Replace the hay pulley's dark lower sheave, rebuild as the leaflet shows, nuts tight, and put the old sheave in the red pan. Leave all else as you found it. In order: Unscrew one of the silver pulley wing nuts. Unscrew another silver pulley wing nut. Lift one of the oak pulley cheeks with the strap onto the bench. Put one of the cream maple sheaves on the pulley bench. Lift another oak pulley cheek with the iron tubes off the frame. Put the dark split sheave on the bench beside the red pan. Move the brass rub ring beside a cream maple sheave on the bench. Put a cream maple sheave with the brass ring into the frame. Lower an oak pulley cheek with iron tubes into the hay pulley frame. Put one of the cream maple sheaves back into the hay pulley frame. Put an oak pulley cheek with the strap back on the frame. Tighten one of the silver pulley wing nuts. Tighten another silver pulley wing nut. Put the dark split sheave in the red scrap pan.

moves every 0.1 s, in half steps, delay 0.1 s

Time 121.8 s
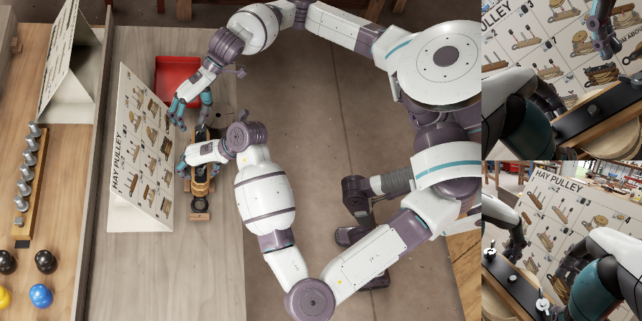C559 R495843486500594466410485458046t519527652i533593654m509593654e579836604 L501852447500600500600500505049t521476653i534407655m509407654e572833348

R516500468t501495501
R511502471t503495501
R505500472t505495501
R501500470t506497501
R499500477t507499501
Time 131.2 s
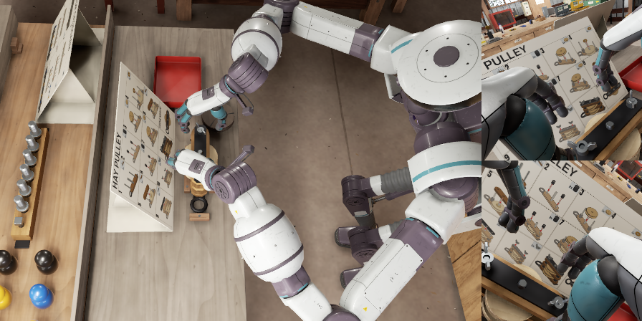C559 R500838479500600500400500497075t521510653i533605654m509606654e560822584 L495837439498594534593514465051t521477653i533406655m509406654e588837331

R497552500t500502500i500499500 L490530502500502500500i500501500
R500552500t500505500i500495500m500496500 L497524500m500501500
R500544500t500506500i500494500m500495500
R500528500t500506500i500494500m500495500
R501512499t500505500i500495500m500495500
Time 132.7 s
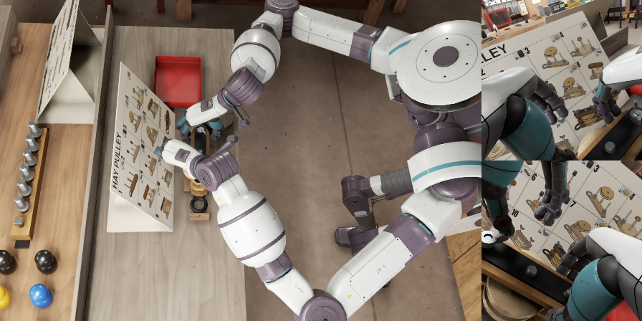C559 R500851479500600500400500497054t522524653i533599654m509599654e562828585 L489842453499594534592514464049t519476653i533407655m509407654e580840341

Rt503535490i499482498m500482496 L553504476t503502501
Rt503538488i499481497m499482495 L537504452t502504501
Rt503538488i498480497m499480495 L509504442t500505500
L477502443t499505500
Ri498480496 L452500463t498503500
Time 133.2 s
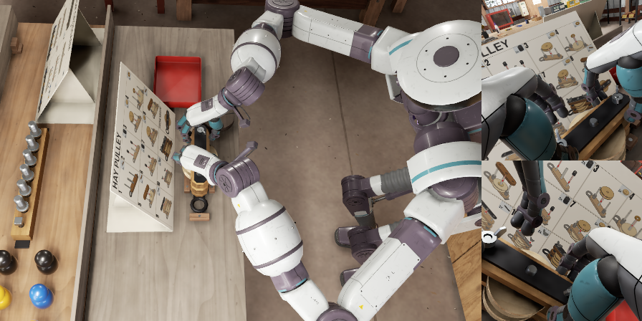C559 R500851479499600500400499497050t522527653i533597655m509597654e562828585 L498842444498594534592515464050t524477654i533407655m509407654e589840332

L439500489t497501500
L445500520t497499500e464494532
L460500545t497497499
L489498555t498496499
L517500558t500495499
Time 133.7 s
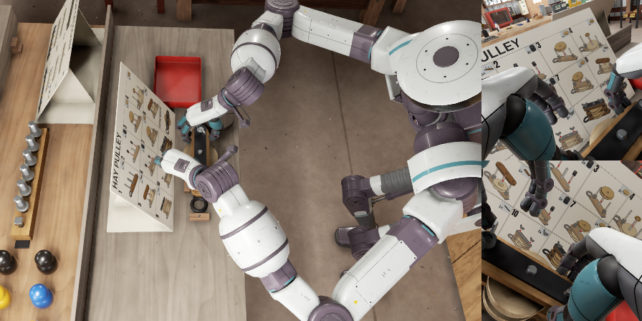C559 R500851479500600500400500497049t522526653i533596654m509596654e562828585 L486843446500594534592514464053t520481653i533407655m509407654e580840340

L541500541
L560500518t503497500
L559502487t504500501
L547504459t504503501
L520504444t502505501e541492457
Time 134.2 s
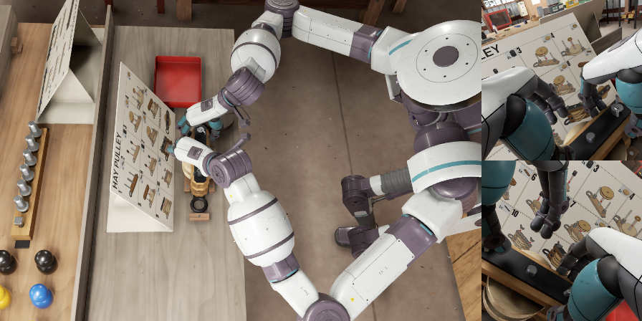C559 R500851479500600500400500497049t522526653i533596654m509596654e562828585 L497842451498594534592515464045t522472653i533407655m509407654e585841335

L490502441t500506501e529488467
L462502456t498505500e508492488
L443502479t497503500
L441498507t496501500
L453500535t496498500
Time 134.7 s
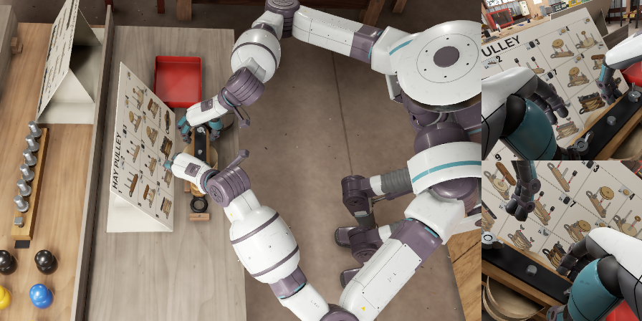C559 R500851479500600500400500498049t522526653i533596654m509596654e562828585 L490843441499594534592514464054t523481654i533407655m509407654e585840335

L477500553t498496500
L507500559t500495500
L534498549t501495500
L554500527t503496500e511502488
L559502499t504498500
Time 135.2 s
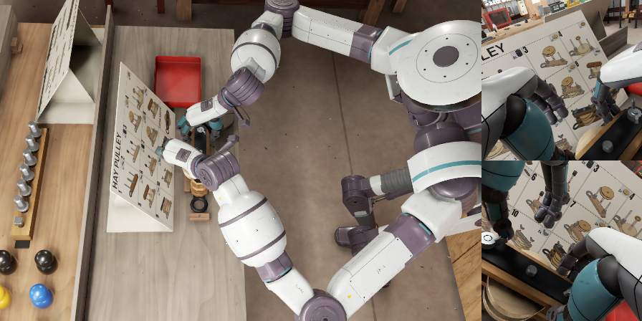C559 R500851479500600500400500497049t522526653i533596654m509596654e562828585 L490843453499594534592514464048t518475653i533407655m509407654e580841340

L554502469t504502500
L530504448
L500504439t500506500
L472502448
L448500467t498504500
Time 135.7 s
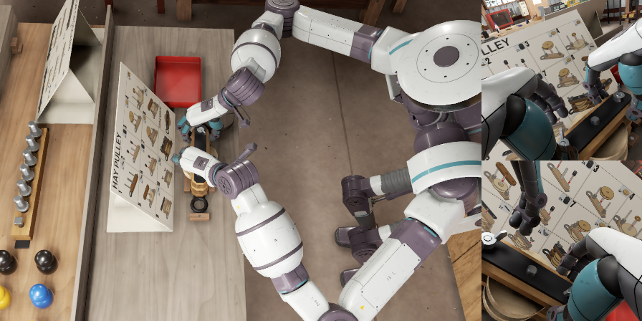C559 R500851479500600500400500497049t522526653i533596654m509596654e562828585 L497843443498594534592515464049t524476653i533407655m509407654e589841332

L453500486t497502500
L477500495
Lt497498500
Lt498497500
Lt499496500
